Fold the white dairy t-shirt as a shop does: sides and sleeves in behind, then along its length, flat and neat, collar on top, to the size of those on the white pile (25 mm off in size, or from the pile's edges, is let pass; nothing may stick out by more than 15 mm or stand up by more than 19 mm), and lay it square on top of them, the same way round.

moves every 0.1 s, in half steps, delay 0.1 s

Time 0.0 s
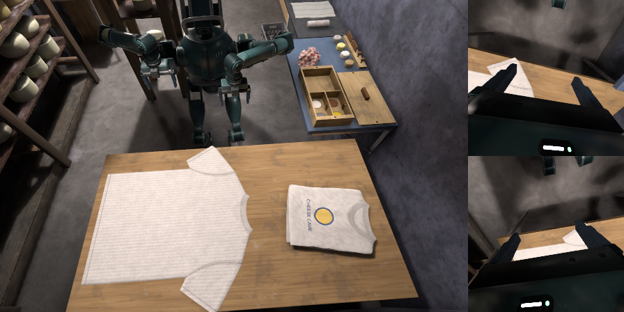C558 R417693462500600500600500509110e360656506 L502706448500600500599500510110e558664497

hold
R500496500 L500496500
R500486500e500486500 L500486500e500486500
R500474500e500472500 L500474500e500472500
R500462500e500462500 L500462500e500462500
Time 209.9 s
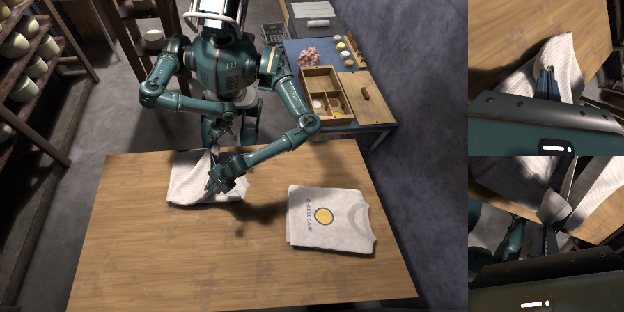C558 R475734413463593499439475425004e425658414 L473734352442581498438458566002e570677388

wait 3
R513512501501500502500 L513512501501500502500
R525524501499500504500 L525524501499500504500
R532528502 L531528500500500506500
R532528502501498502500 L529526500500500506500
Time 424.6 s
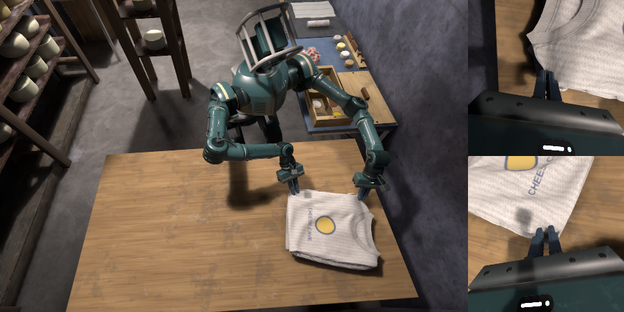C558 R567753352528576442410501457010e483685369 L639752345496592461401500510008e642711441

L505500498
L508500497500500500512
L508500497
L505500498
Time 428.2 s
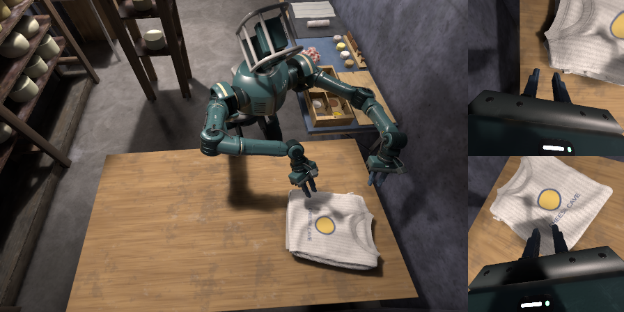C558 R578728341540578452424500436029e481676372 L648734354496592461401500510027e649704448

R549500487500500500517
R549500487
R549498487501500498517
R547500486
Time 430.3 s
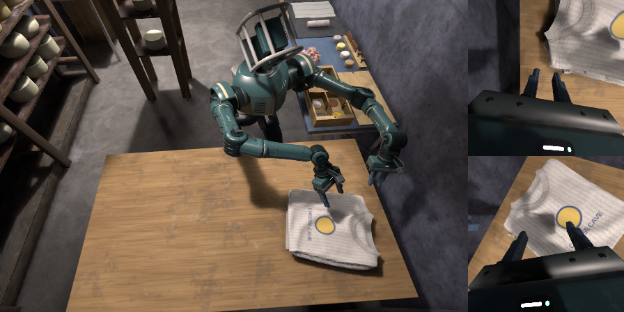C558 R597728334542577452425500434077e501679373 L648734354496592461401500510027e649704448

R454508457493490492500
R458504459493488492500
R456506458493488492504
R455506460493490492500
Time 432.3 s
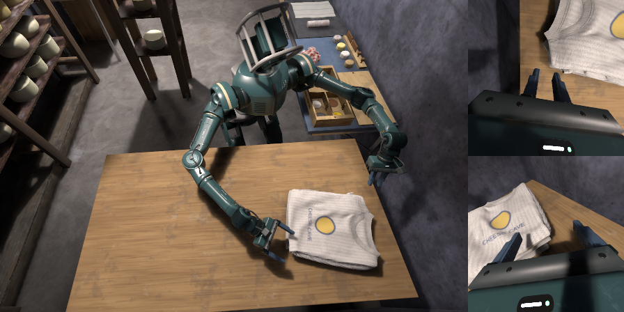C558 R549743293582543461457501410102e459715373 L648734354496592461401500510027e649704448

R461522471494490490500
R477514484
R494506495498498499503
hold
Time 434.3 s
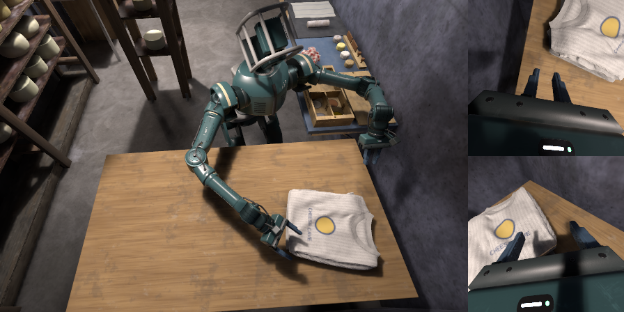C558 R556735294575551458450502413089e463706370 L643721374506588452400502492027e659702466

R539476520508510511500 L488468550494488499500
R540478518508510511497 L488466550494486499500
R542482519508512511500 L488466550494486499500
R542482519508512511497 L488466550494486499500
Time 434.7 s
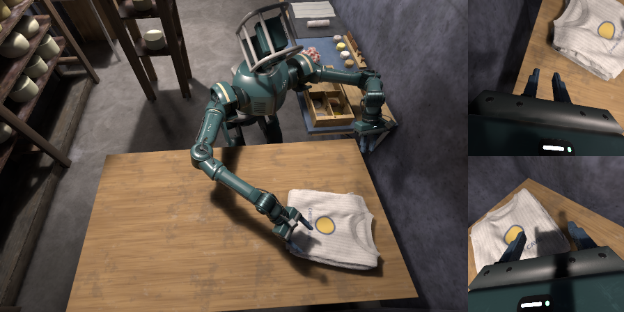C558 R565730297568559456444503417083e470695369 L640714385512585448402502482027e662700474

R539484520506510510500 L488468550494488499500
R538488519506510510497 L488468550494488499500
R538490517506510510500 L489468548494488499500
R538490517506510510497 L490470547494488499500
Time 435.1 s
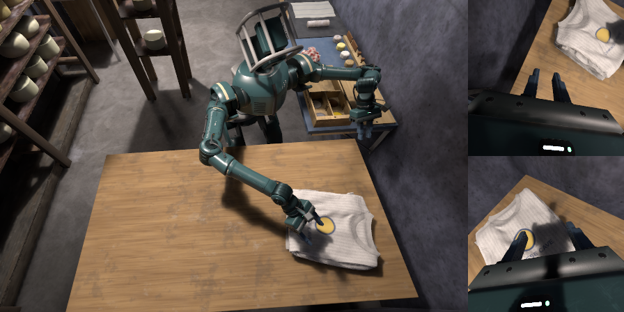C558 R574727302559566454437502422077e479688369 L638706397518582445404502472027e664698481

R536494518506510510500 L489472544494488499500
R533496514507508508497 L490474542496488500500
R531498513505508507500 L491474540496490500500
R529498514504508506497 L492476538496490498500
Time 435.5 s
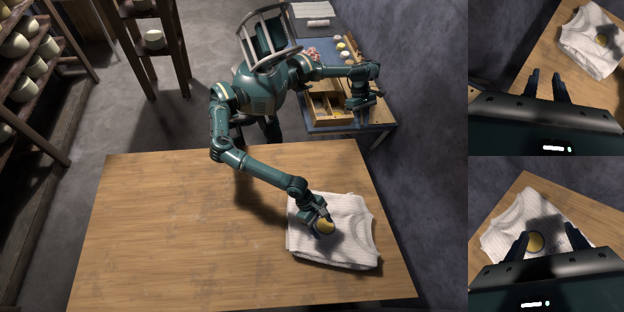C558 R582725305552572453432502427071e489684370 L636700406523579443407501463027e664695486

R527498513504506506500 L492478534496492498500
R521500511504506506497 L494480530496492500500
R519500507504504504500 L496482527496492500500
R516500508503504504500 L495484524498494499500
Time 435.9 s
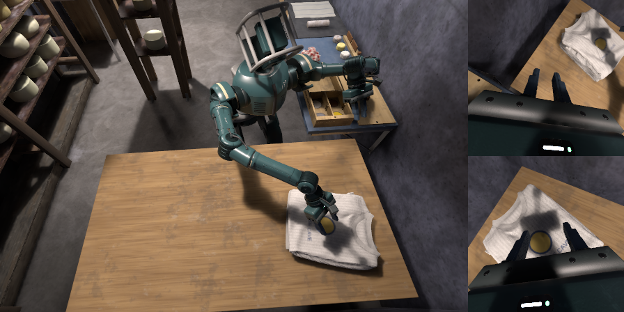C558 R587725307546575453428500430065e497682371 L634695414528577442410500457027e664693489

L496492513
R502500501 L498498504
R501500498 L500500500500500500500
hold
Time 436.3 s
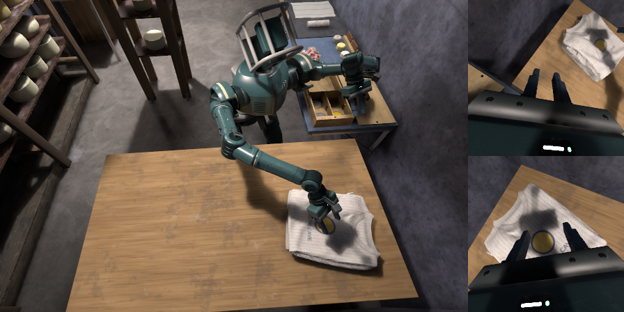C558 R589725308544576453427500432065e500682372 L633694416529577443410500455027e664692490

hold
hold
R496500498 B500500501
R492500498 B500500503
R487500496500502500500 B500500505
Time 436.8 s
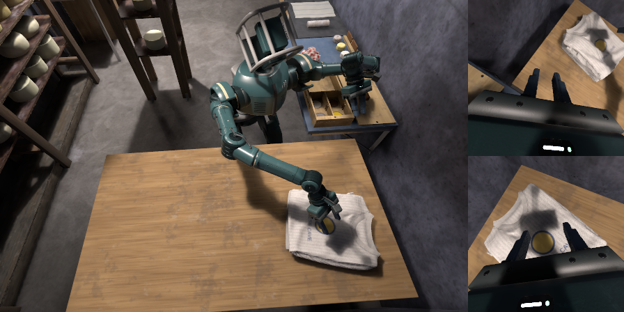C558 R589725308544576453427500431065e500682372 L634694416529576442411500455027e664692490

R481500493500504500500 B500500507
R478500491500504500500 B500500509
R473500491500504500500 B500501511
R470500489500506500500 B500501513
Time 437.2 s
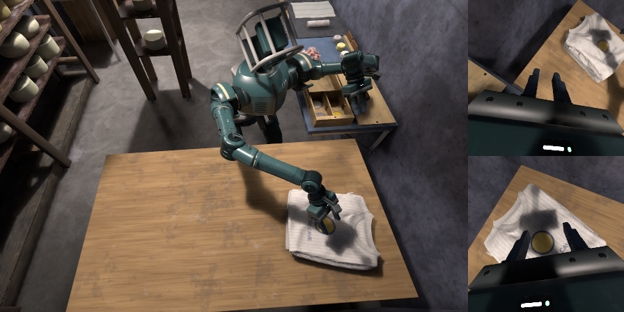C558 R589725308544576453427500431065e500681370 L635694419530576443412500453027e664692493

R464500487500506500500 L500500500 B499500514
R459500487502506501500e473490499 B499500516
R456500484500508500500 B500501517
R456498484500508500500 B500501519
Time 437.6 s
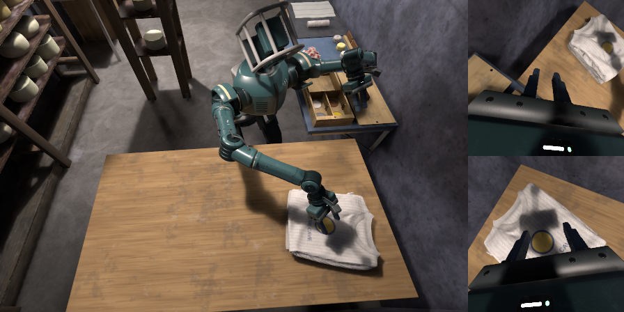C558 R589725308544577453427500431065e499680369 L638694424533576445414500449027e664692499

R452502483500508500500 B500500520
R446500481500508500500 B499500521
R445498482500508500500 B499501522
R446498483499508502500 B500501523
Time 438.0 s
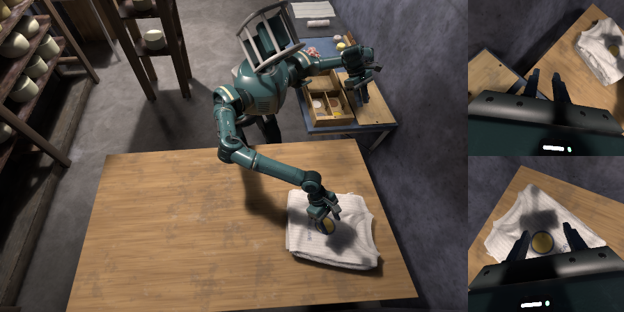C558 R589725308544576453427500431065e498679366 L641694431536576447417500444027e662692507

R443500480499510502500 B500501524
R442502478502510501500 B500500524
R440500480500510500500 B499500524
R442500480500510500500 B499501523
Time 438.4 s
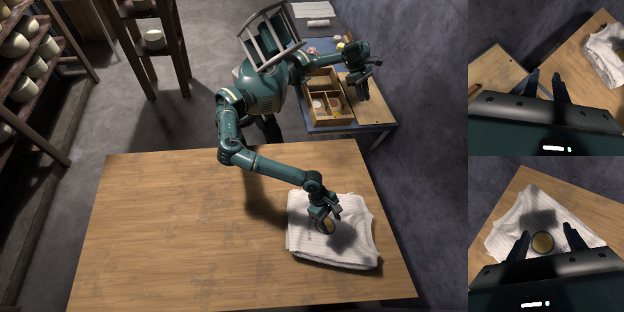C558 R589725308544577453427500431065e497679364 L645694439540576450422500438027e661692517

R442500479500510500500 B500501523
R446498481500508500500e459496502 B500501523
R445502481500508500500e459496502 B500501523
R444500482500510500500 B499501522
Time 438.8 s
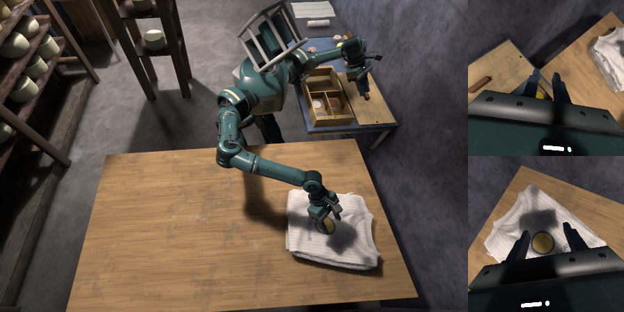C558 R589725308544576453427500431065e496679361 L648694448544576453426500433027e658692526

R447500481500510500500 B499500522
R450502483501508501500 B499500520
R455500483501506501500 B500500519
R458498485500506500500 B500501518
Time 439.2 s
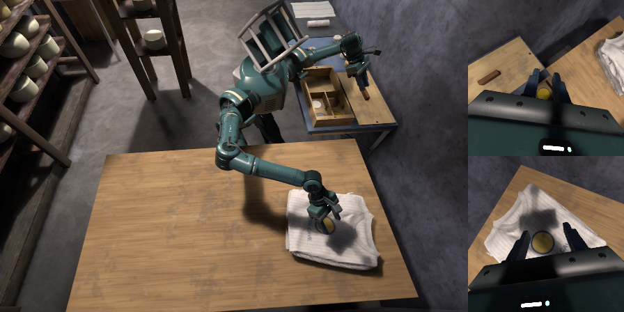C558 R589725308544577453427500431065e495679359 L650694456547576455431500428027e655692535

R462500486500506500500 B500501516
R465500489500506500500 L500500500 B500501515
R468500488500506500500 B500500513
R474500488 B500500511
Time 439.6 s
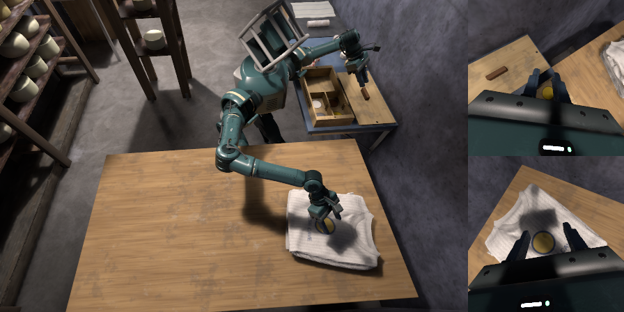C558 R590725308544577454428500431065e495681358 L651694462549576458434500425027e652692542

R479500491500504500500 B500500509
R482500494 B500500507
R486500496500502500500 B499500505
R492500496 B499500503
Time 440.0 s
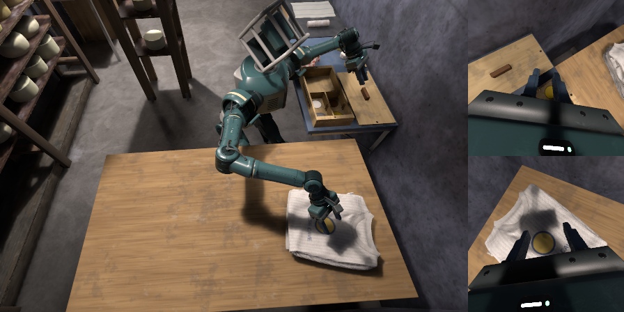C558 R590725308544577453428500431065e495682357 L652694465550576459436500423027e650692545

R493500498500502500500
R489500496 B501500502
R488500495500502500500 B501500503
R486500496500502500500 B500501505
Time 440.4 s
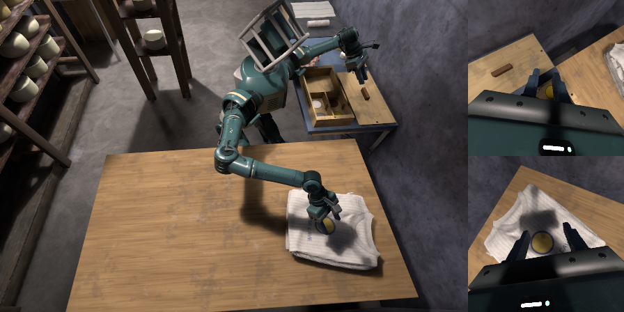C558 R589725308544577453427500431065e494682357 L652694466550576459437500423027e650692546

R482500494500504500500 B499501507
R475500492500504500500e483498504 B500500509
R471500490500504500500 B500500511
R467500488500506500500 B500500513
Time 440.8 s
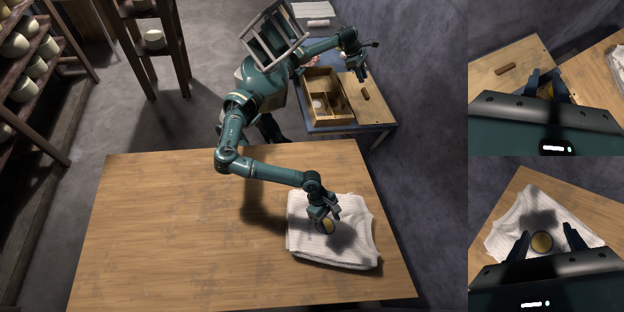C558 R589725308544576453427500432065e494682357 L652694469551576461439500421027e649692549

R463500488500506500500 B500501515
R459500486500506500500 B500501516
R454500484500508500500 B500501518
R450500485500508500500 B500500519
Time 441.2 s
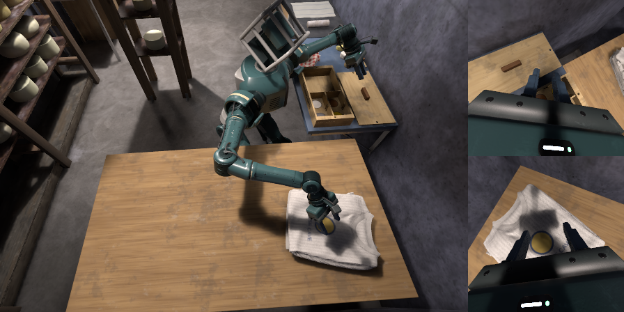C558 R589725308544577453427500432065e493684356 L653694475553576463442500418027e646692554

R449498482500508500500 B500500520
R446500481500510500500 B500501521
R443500482498510501500 B500501523
R441500481499510503500 B499501523
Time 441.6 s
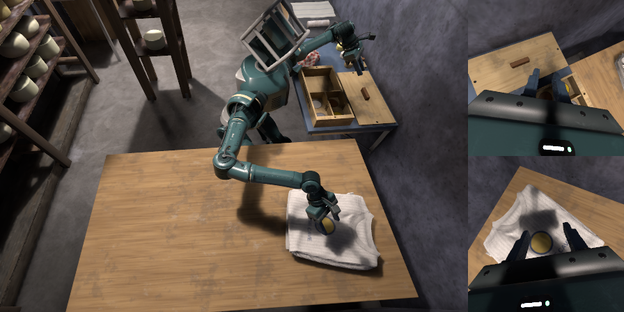C558 R588725308544576453427500432065e493688355 L654694483555576466448500415027e641692561

R441500480500508500500 B499501523
R440500480500510500500 B500501524
R439500481500510500500 B500501524
R440500480500510500500 B500501524
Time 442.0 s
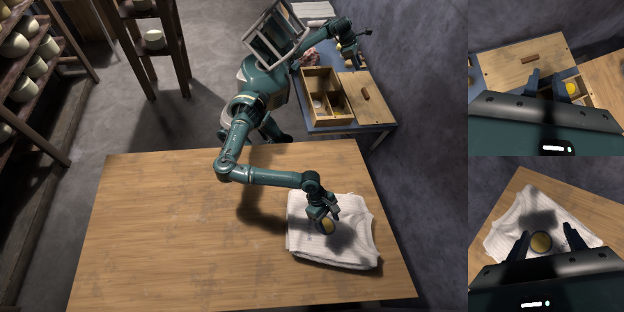C558 R588725308544576453427500432065e493694354 L653694492557576470454500411027e636692569

R438500480500510500500 B500501523
R441500480500510500500 B500500523
R445500481500508500500 B500500522
R446500482501508502500 B500501522
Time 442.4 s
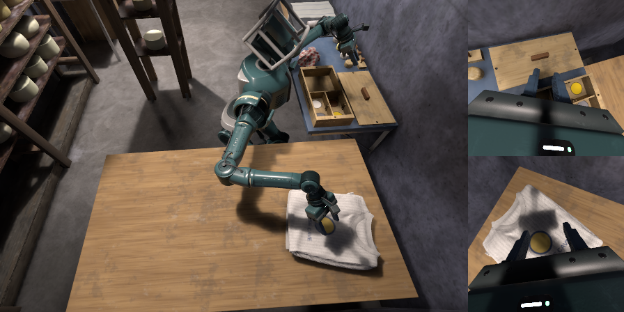C558 R588725308544576453427500432065e494701354 L653694501559576475460500408027e629692577

R447500483500508500500 B500501521
R453500485500508500500 B500501519
R453500484500508500500e478528510 B500501518
R458500485500508500500e482530509 Le497496503 B500500517
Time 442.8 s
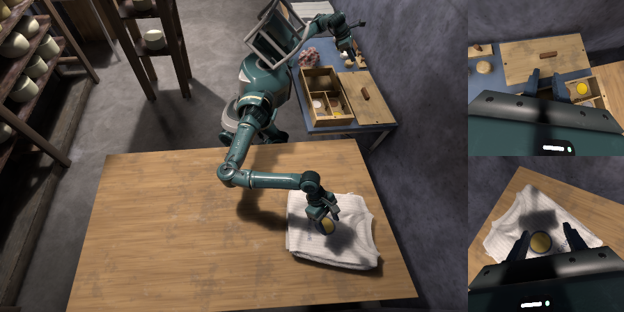C558 R588725308544576453427500432065e496706355 L652694508561576478466500406027e623692583

R464500487500506500500 B500500515
R466502488500506500500 B500501513
R470502491 B500501511
R477498493501504502500 B500500509
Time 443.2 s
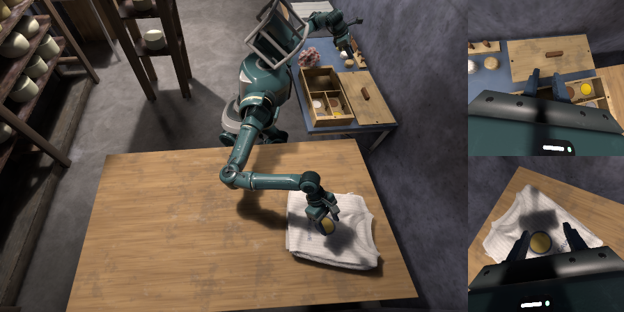C558 R588725308544576453427500432065e499712355 L650694514562576481470500405027e618692588

R481500491 B499500508
R486502494500502500500 B499500506
R491500498 B500500504
R498500499500502500500
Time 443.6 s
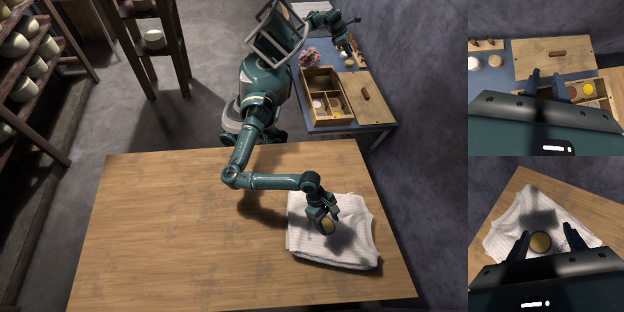C558 R588725308544576453427500432065e500714356 L650694517562576482472500404027e616692590

hold
hold
E499500
E485499
E457497
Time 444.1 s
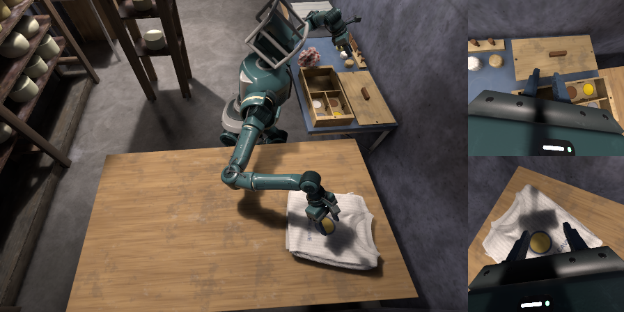C558 R588725308543577453427500432065e500714355 L650694517562576483473500404027e615692590

E423495
E394493
E376491
E373491
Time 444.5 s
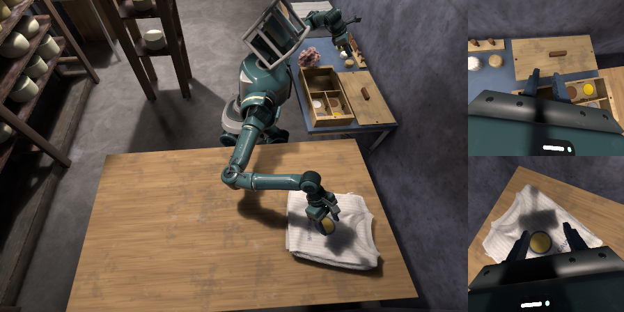C558 R588725308543577453427500432065e500714355 L650694517562576483473500404027e615692590

E387492
E416494
E451497
hold
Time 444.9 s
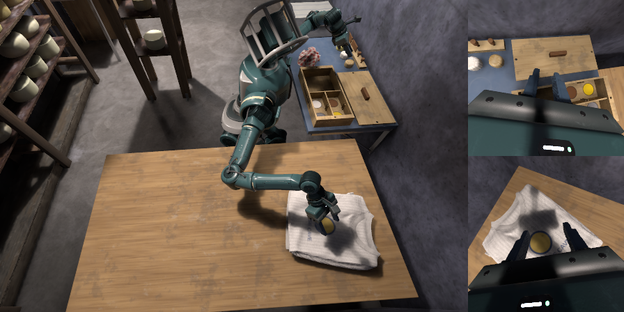C558 R588725308544577453427500432065e500714355 L650694517562576483473500404027e615692590

hold
hold
hold
hold
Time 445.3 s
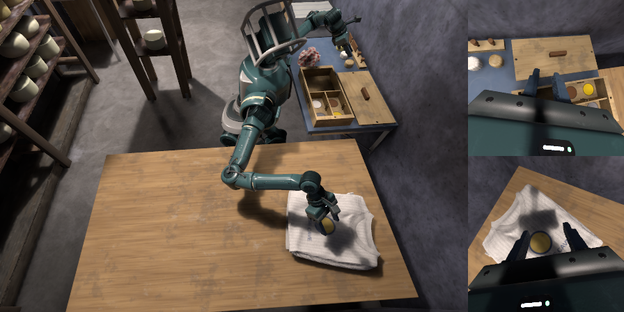C558 R588725308544577453427500432065e500714355 L650694517562576483473500404027e615692590

hold
R510500494
R522502486500502500500
R531504481
R536504480500502500497
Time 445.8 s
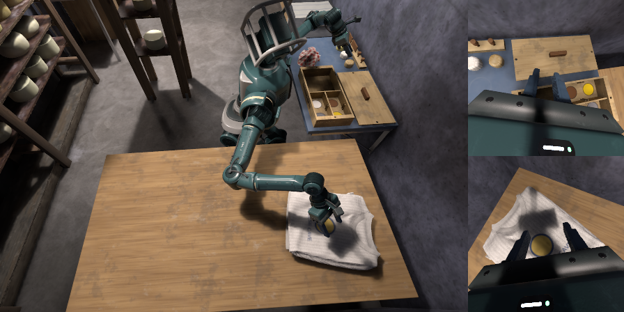C558 R591726306543577452426500433065e502712355 L650694517562576483473500404027e615692590

R542506476502502501500
R547508471502504501500
R552510469
R556512467500502500500
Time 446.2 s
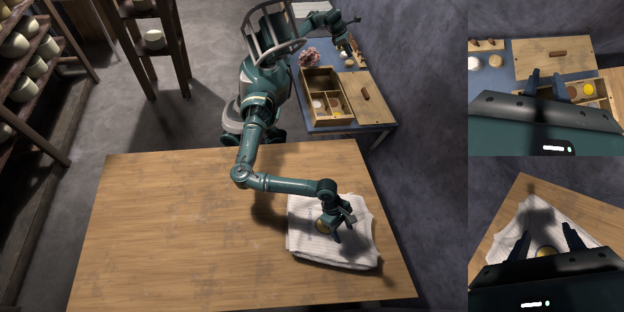C558 R601727300541578452425500434062e509704352 L650694517562576483473500404027e615692590

R557516467500504500500
R557518467500504500496
R558520466500504500500
R557522467502504501500
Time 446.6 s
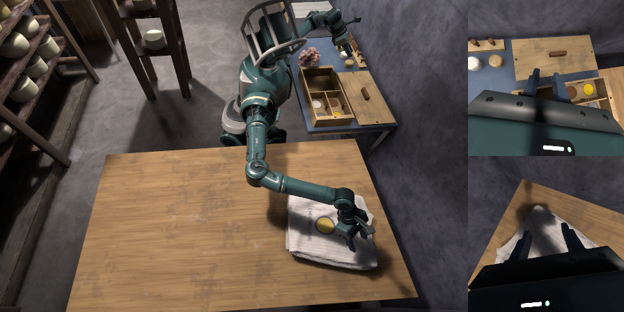C558 R613731292540578452423500436058e522695350 L650694517562576483473500404027e615692590

R554522470
R550522473500502500500
R545520475500502500500
R539518479500502500496
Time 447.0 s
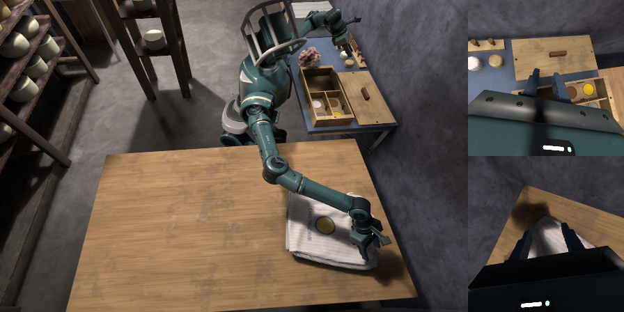C558 R624736285538579451421500438058e538691351 L650694517562576483473500404027e615692590

R531516481500502500500
R525514485500502500500
R515508492
hold
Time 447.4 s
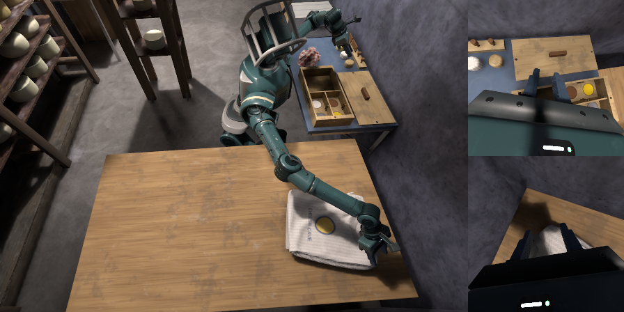C558 R631739282537579451421500439054e550692353 L650694517562576483473500404027e615692590

hold
hold
hold
hold
R500510496
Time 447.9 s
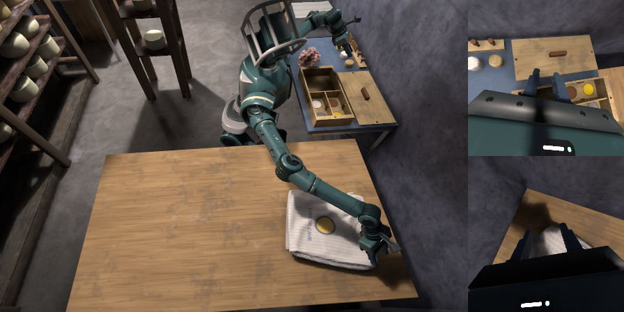C558 R631739281537579451421500439054e551692353 L650694517562576483473500404027e615692590

R502520490500500500497
R503524488
R502522490500500500497
R501522489
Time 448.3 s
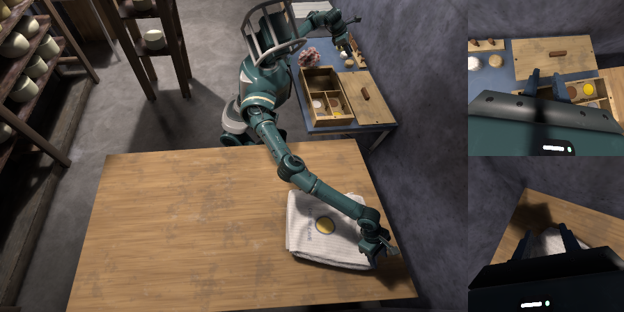C558 R631743279537579451421500439049e553694354 L650694517562576483473500404027e615692590

R502522490
R503520495
R501516498
R501514498
